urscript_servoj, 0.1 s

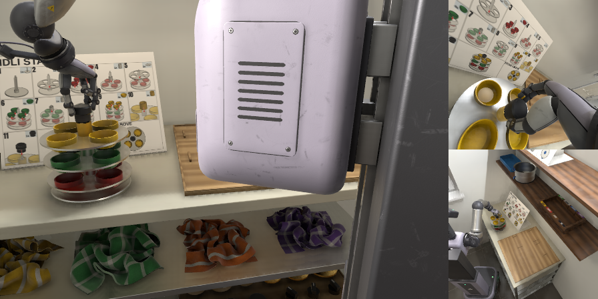R joints 140 4 6 94 129 63 -53, 508 -247 187, 0 0 -100, -8 -100 0, 43, tips 11 11 104, 21 66 106, 5 67 106, -9 36 47. Torso joints 796. Base. Camera -21 400 384, 28 -89 -35, -95 -30 0
servoj([2.4405, 0.0765, 0.1008, 1.6381, 2.2530, 1.1069, -0.9194])
rq_move(119)
set_thumb([0.011, 0.011, 0.104])
set_index([0.021, 0.066, 0.106])
set_middle([0.005, 0.067, 0.106])
set_ring([-0.009, 0.036, 0.047])
set_torso([0.796])
set_base([0.000, 0.000, 0.0000])

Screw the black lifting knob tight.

servoj([2.5991, 0.1362, 0.0513, 1.9220, 1.8743, 0.6920, -1.1470])
rq_move(82)
set_thumb([0.012, 0.006, 0.104])
set_index([0.020, 0.073, 0.106])
set_middle([0.005, 0.073, 0.106])
set_ring([-0.008, 0.034, 0.052])
